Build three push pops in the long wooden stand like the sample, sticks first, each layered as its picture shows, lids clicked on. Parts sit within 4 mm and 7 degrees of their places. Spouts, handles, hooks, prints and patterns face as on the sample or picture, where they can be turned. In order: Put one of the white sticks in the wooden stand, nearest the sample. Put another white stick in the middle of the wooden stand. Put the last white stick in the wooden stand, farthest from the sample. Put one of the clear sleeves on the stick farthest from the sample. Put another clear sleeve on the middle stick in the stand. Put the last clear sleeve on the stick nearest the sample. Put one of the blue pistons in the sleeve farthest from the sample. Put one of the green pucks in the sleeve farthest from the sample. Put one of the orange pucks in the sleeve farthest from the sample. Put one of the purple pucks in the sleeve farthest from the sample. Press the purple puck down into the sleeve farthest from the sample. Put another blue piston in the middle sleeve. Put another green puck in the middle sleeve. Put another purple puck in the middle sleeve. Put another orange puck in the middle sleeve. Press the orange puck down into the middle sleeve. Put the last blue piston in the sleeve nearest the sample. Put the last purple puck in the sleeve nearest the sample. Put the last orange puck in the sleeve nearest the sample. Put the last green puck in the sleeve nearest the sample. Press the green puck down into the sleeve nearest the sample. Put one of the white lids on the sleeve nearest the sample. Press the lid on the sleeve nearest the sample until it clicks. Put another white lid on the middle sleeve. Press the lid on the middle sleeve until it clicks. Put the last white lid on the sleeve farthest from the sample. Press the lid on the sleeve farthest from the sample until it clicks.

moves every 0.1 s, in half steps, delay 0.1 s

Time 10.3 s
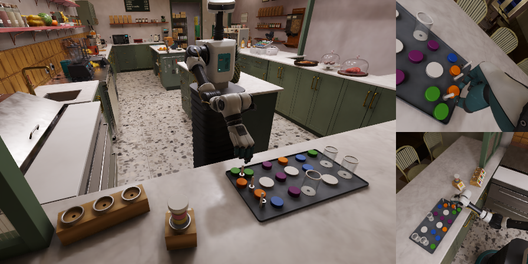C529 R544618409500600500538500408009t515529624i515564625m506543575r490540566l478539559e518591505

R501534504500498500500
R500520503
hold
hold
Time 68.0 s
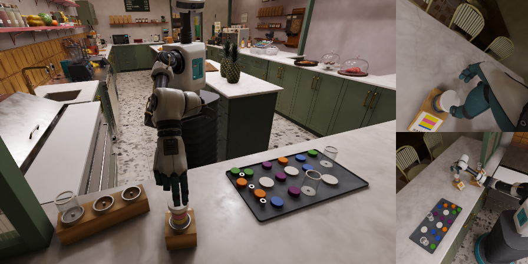C529 R494592344500600500515500401064t515507624i524586626m506586625r490540566l479539559e463581434

B500500578
B500500576
B500500573
B500500567
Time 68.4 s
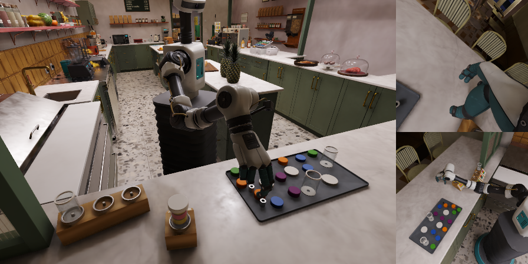C529 R536592350500600500535500406064t515507624i524586626m506586625r490540566l479539559e491581432

B500500560
B500500553
B500500545
B500500536
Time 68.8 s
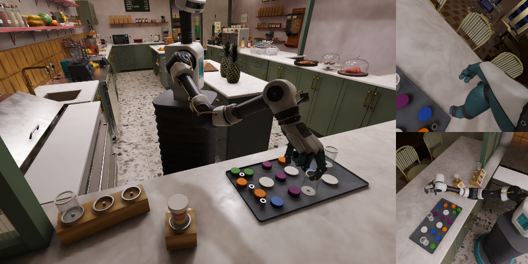C529 R577592365500600500555500416064t515507624i524586626m506586625r490540566l479539559e512581434

B500500526
B500500515
hold
hold
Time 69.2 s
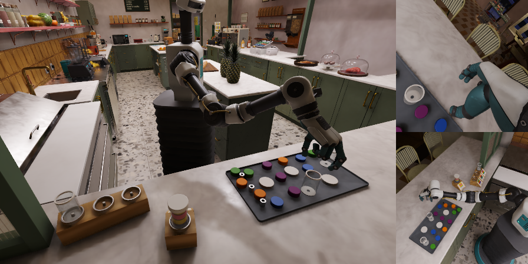C529 R592592373500600500562500421064t515507624i524586626m506586625r490540566l479539559e521581436

hold
hold
hold
R506512516
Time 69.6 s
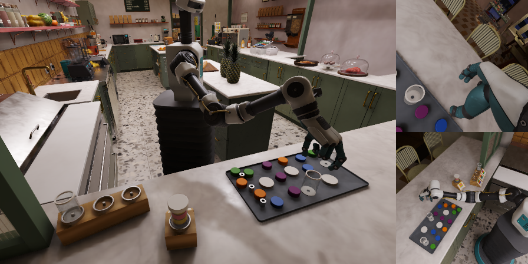C529 R591592373500600500562500421064t515507624i524586626m506586625r490540566l479539559e521581436

R514530528500498500500
R522548540500494500500
R528558547500492500500
R532566552500490500500
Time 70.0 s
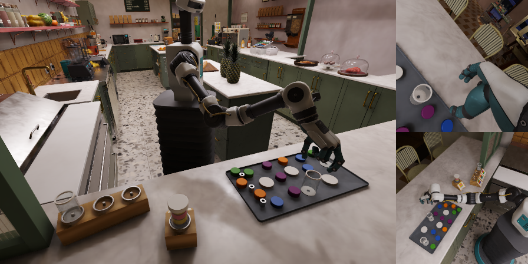C529 R595599378500600500563500422064t515507624i524586626m506586625r490540566l479539559e521586439

R531564550500490500500
R523550541499492498500
R516536531
R507516517500498500500
